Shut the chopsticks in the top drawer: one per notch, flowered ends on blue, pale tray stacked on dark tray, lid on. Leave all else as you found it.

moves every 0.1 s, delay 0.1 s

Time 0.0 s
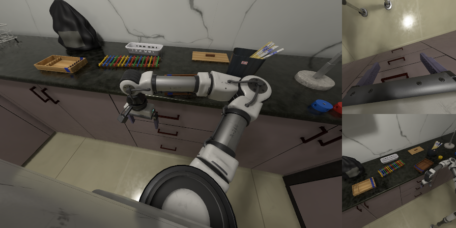C550 R466611330500600500403500526110e557557320 E515550

hold
R500498500
R500495500e500495500
R500489500e500489500
R500484500e500483500
R500479500e500480500
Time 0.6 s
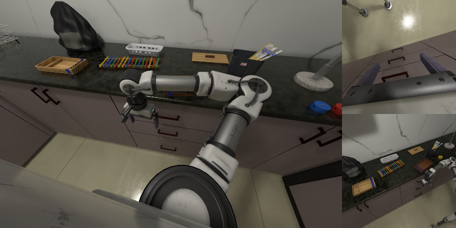C550 R466611330500600500403500526110e557558320 E515550

R500474500e500477500
R500473500e500476500
R500475500e500475500
R500477500e500476500
R500477500e500477500
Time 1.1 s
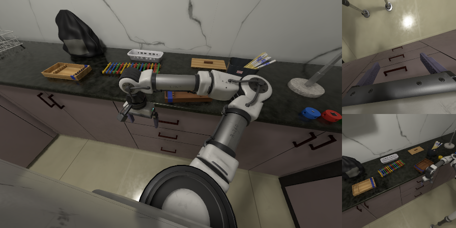C550 R466610330500600500403500526110e557558320 E515550

R500478500e500478500
R500479500e500479500
R500479500e500479500
R500480500e500479500
R500480500e500479500
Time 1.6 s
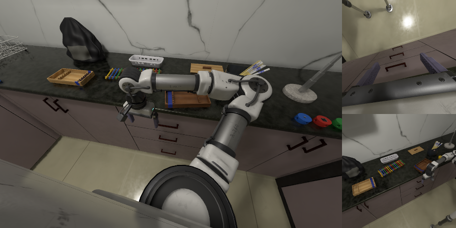C550 R466610329500600500403500526110e557556320 E515550

R500479500e500479500
R500478500e500479500
R500479500e500479500
R500481500e500479500
R500480500e500479500
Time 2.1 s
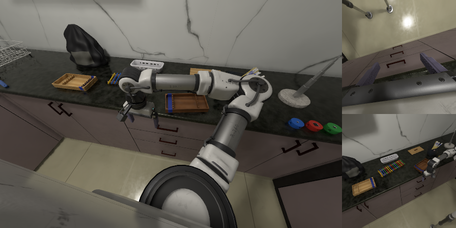C550 R466610329500600500403500526110e557556320 E515550

R500479500e500479500
R500479500e500480500
R500481500e500481500
R500484500e500482500
R500489500e501485501
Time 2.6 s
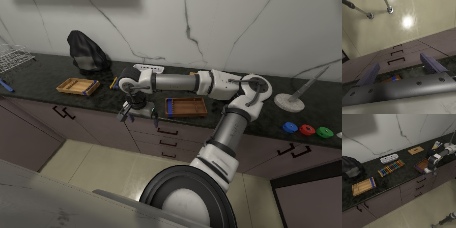C550 R466610329500600500403500526110e557556320 E515550

hold
R500499500
hold
hold
hold
B500501500
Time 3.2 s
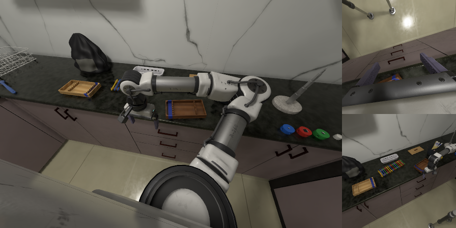C550 R466612330500600500403500526110e557558320 E515550

B502504498
B506509495
B509516492
B512522490
B515527487
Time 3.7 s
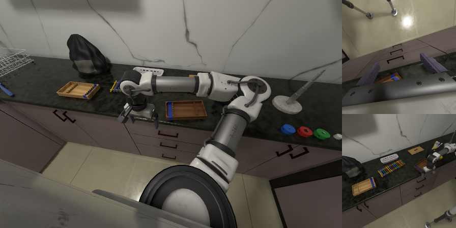C550 R466612330500600500403500526110e557558319 E515550

B518531485
B521534483
B522538481
B524540480
B525542479
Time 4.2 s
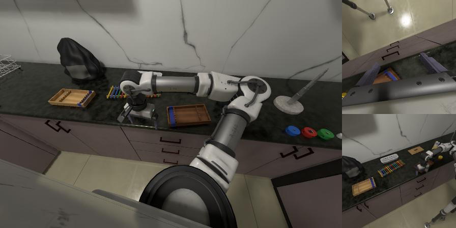C550 R466612330500600500403500526110e557558320 E515550

B525543479
B525543479
B525542479
B524540480
B522538481
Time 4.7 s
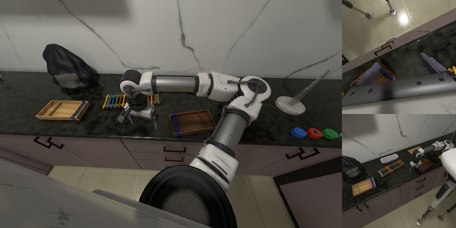C550 R466612330500600500403500526110e557558320 E515550

B520535483
B518531484
B516527486
B513522489
B509517492
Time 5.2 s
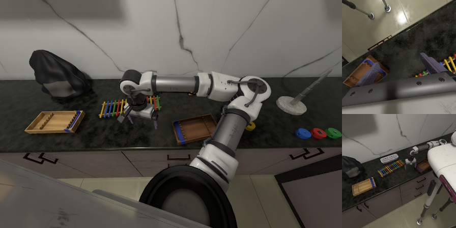C550 R466612329500600500403500526110e557558319 E515550

B506511495
hold
hold
hold
hold
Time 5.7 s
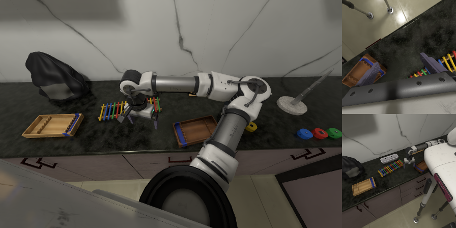C550 R466612330500600500403500526110e557558320 E515550

hold
hold
hold
E499500
E485496
E458489
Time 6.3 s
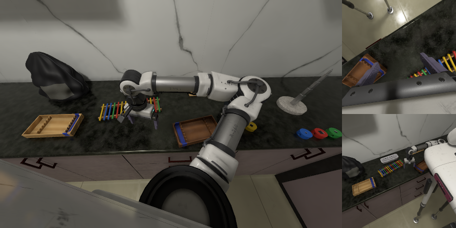C549 R464612329500600500403500523110e555558321 E514550

E426481
E404476
E403476
E425481
hold
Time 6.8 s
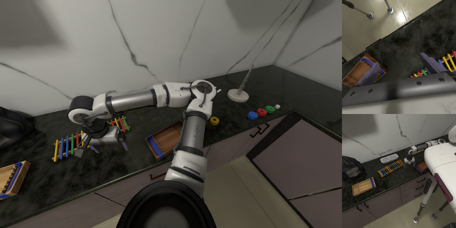C543 R427614304500600500402500480110e512560336 E489544

hold
hold
hold
hold
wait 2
R508496513500510500460
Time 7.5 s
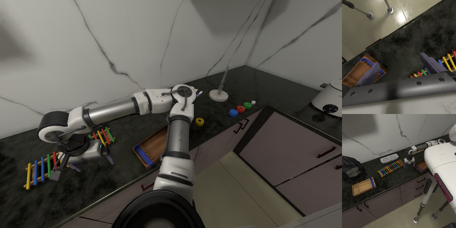C542 R424614301500600500403500476110e508560336 E486543

R518491528500520500460
R527486543500530501460
R533484551500537501500
R536485555500540500460
R536486556501541500460
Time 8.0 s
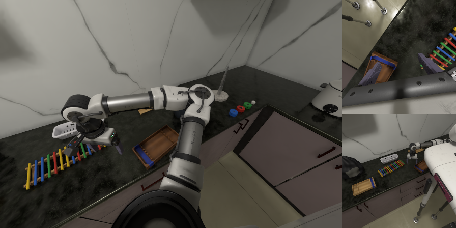C542 R438607323499600500405499530079e529557329 E486543

R535487557501541500460
R536489557501541500464
R537490557501541500500
R537492557501542500500
R537493558501542500500
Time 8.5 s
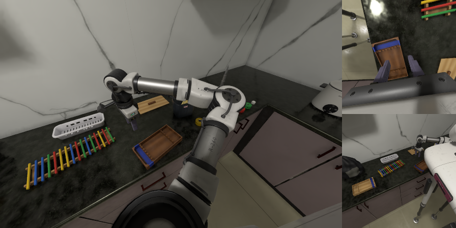C542 R456602353499600501451499587034e542553320 E486543

R537494558502541500500
R537495558502541500500
R537496558502541500500
R537497558502542499500
R536498558501542499500
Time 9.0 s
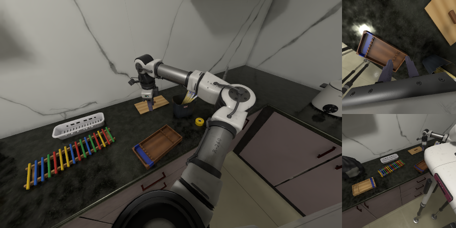C542 R476599383501600503525497597034e542550319 E486543

R536498558501541499500
R536499558502541499500
R535499556502540499500
R533500553502538499500
R526500543501530499500
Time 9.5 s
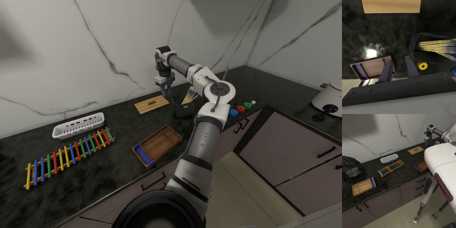C542 R495598412503600502584496554034e528552328 E486543

R518500531501522499500
R509500518501512499500
R503501509501505499500
hold
hold
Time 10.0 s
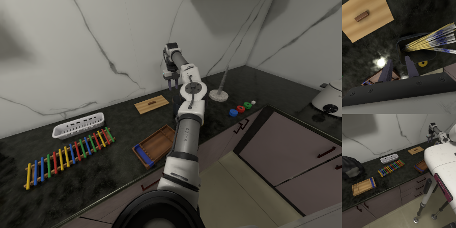C542 R501598421505600501594495534034e517555333 E486543

R499500500
hold
R500501500500500500496
R500512497
R501524493
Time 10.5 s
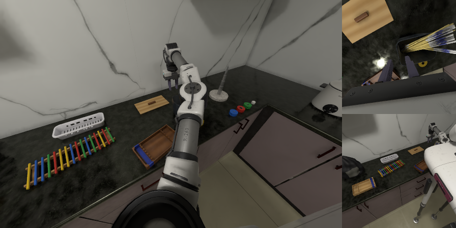C542 R500602420505600502594495535034e519555332 E486543

R503535490500499500500
R503540489
R502537490
R501530494
R501525497
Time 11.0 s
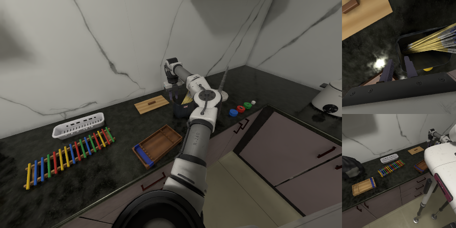C542 R502618416505600502593494535030e530561330 E486543

R500523499
R500521500
R500519500
R500512500
R500505500
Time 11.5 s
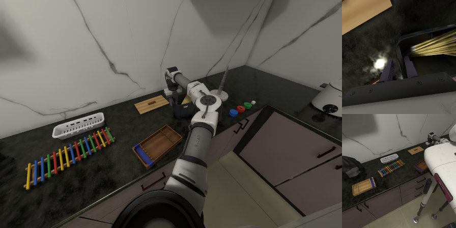C542 R502628416505600502593495535030e531566330 E486543

hold
R500500500500499500470
hold
hold
hold
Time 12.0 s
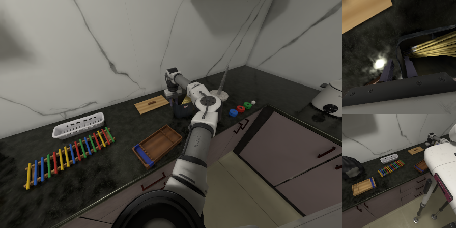C542 R502628416505600502593495536019e532566330 E486543

hold
hold
hold
hold
R500485500
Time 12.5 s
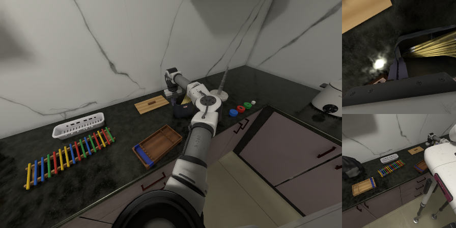C542 R502628416506600502593494536002e531566330 E486543

R499470498500499501500
R494461491500494500500
R487464482500486499500
R477477470500477499500
R470490461500471500500
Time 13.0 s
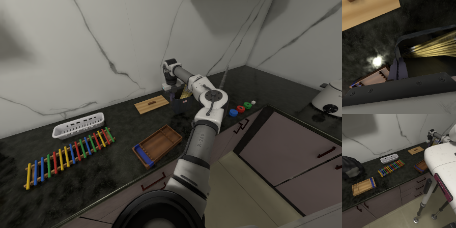C542 R496613409504600503585495553002e536557326 E486543

R467497457500468500500
R467499457500467500500
R467500457500467500500
R466499456499467500500
R466499456499467499500
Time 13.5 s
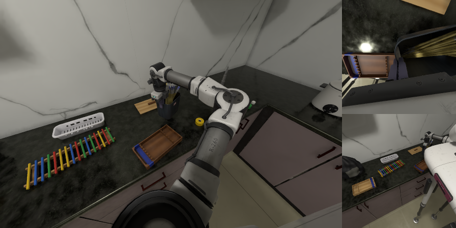C542 R479612386502600505540495591002e544555320 E486543

R466499456500467500500
R467500457500468500500
R467499457500468500500
R466499456500467500500
R466499456500467500500
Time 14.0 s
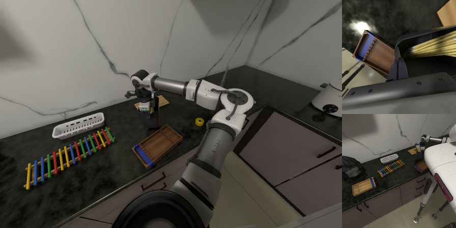C542 R460612361499600505476495597002e544554320 E486543

R466500456500467500500
R466500457500467501500
R467499457500468501500
R467499457500468500500
R467499456500468500500
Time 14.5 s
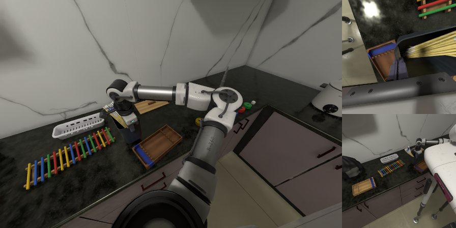C542 R443612338497600503425495566002e537555325 E486543

R466499456500468501500
R467499456500467501500
R467499456500467501500
R467499457500468501500
R467500457500468500500
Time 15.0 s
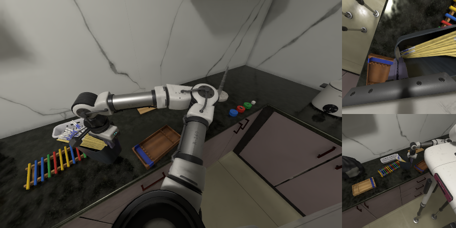C542 R426612315495600501401495512002e520557332 E486543

R469503458500469500500
R472508461500472501500
R481520474500481501500
R491530488500491501500
R497530497499497501500
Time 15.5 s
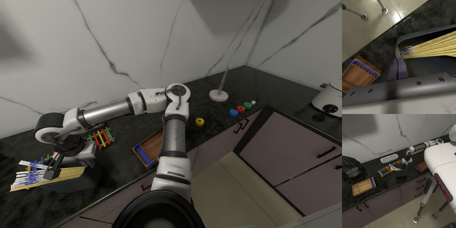C542 R416620301496600499403496477002e502561337 E486543

R500523499
R500516500
R500512500
R500507500
hold
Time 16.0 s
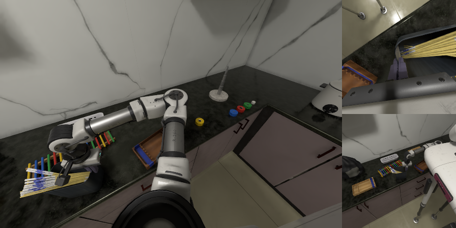C542 R415628301493600498403493477002e503566338 E486543

hold
R501503500501500498522
hold
hold
hold
hold
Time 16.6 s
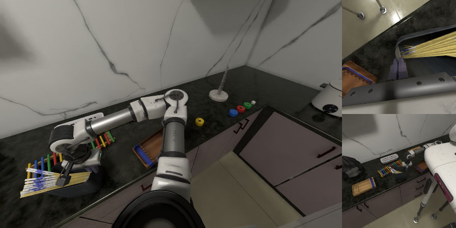C542 R415629300494600498403494476020e503566338 E486543

hold
hold
hold
R500486501
R500472501500500500490
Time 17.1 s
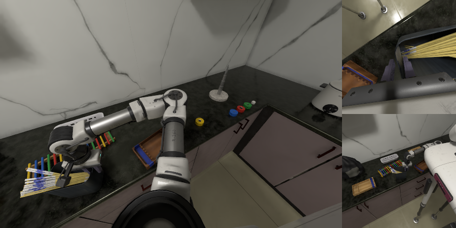C542 R416627301495600499403495476024e502564337 E486543

R500459500
R499453499500502500500
R492447498499507500500
R484445495499515499500
R471451490498528499500e468467491
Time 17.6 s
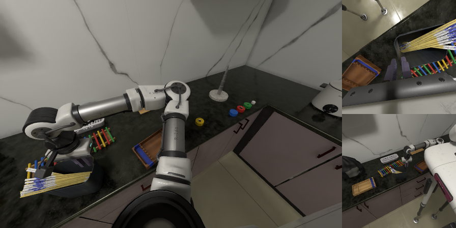C542 R414605300495600499402495483014e500551335 E486543

R460459484497539499500e454480493
R454470482496544499500e450484491
R453479483496545499500e450492491
R454487483497546500500e454494489
R456493483497544501500e456503491
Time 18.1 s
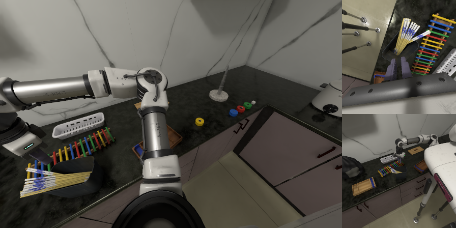C542 R390587291495600496420499560014e475543330 E486543

R463497486497536502500e466502491
R473499491498526501500e477499492
R486500495499515501500
R494500497500507501500
hold
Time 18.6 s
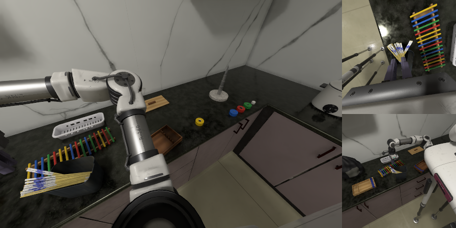C542 R378586286493600496450500587014e464543326 E486543

R499500500
hold
hold
R504514502494498510500
R508528504487497520500
R512535507483496527500
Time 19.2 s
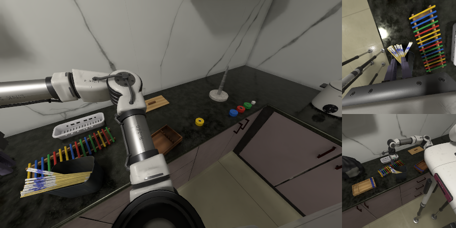C542 R379590287483598490450500586014e473551333 E486543

R512534506482496529500
R510529504484496526500
R508522503487497521500
R505513502492498513500
R502507501496499506500
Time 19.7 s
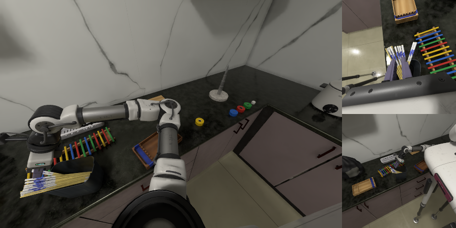C542 R384605289445575463444500583014e500584338 E486543

hold
R500501500
hold
hold
R492503501492493495503
R483506503484485489500e461519499
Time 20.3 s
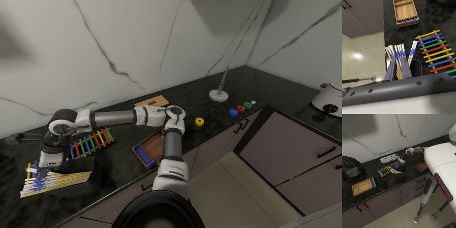C542 R384606289445574461443501582014e499587338 E486543

R477509504479480486500
R478509502479479486500
R484509496486485491500
R491510491494493496500
R496509490
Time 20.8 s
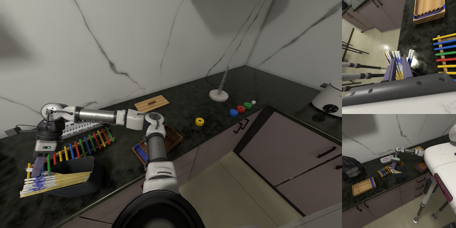C542 R374610289477564427425536556017e476594336 E486543

R498507493500501500483
R498504496
hold
hold
hold
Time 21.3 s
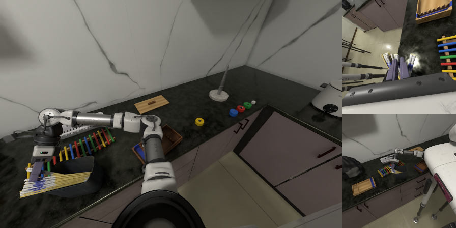C542 R373612286477564427426537556006e475595335 E486543

hold
hold
hold
R493490496502501500500
R485478492504504502500
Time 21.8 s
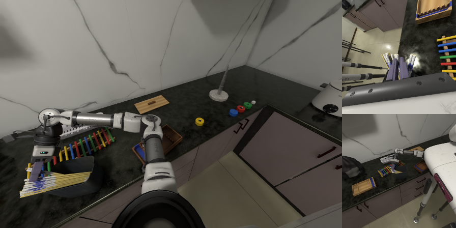C542 R373612286477564427426537556006e475594335 E486543

R473467488511510505500
R466463486518515506500
R467469487526514498500
R473479490531511486500
R479487494534508477500
